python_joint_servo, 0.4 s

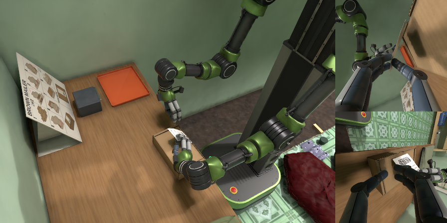R joints -3 10 104 2 -113 -89, 509 -99 119, -3 67 -74, -5 74 67, 12, tips 0 -15 146, 12 14 147, -12 14 147. L joints 1 22 69 49 -90 -129, 553 19 141, -39 -91 -14, 50 -8 -86, 0, tips 0 8 145, 12 -5 146, -12 -6 146. Torso joints 652. Base. Camera 915 513 1019, -34 -56 -76, -88 46 5
right.servo_j([-0.056, 0.172, 1.811, 0.043, -1.969, -1.556])
right.gripper.move(0.012)
right.move_thumb(0.000, -0.015, 0.146)
right.move_index(0.012, 0.014, 0.147)
right.move_middle(-0.012, 0.014, 0.147)
left.servo_j([0.014, 0.391, 1.210, 0.850, -1.575, -2.248])
left.gripper.move(0.000)
left.move_thumb(0.000, 0.008, 0.145)
left.move_index(0.012, -0.005, 0.146)
left.move_middle(-0.012, -0.006, 0.146)
torso.move(0.652)
base.move(0.000, 0.000, 0.000)

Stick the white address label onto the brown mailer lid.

right.servo_j([-0.151, 0.154, 1.849, 0.046, -1.972, -1.459])
right.move_thumb(0.000, -0.016, 0.146)
right.move_index(0.012, 0.015, 0.147)
left.servo_j([0.015, 0.424, 1.115, 0.854, -1.532, -2.297])
left.move_thumb(0.000, 0.002, 0.142)
left.move_index(0.012, 0.001, 0.143)
left.move_middle(-0.012, 0.000, 0.143)
base.move(0.000, 0.000, -0.001)
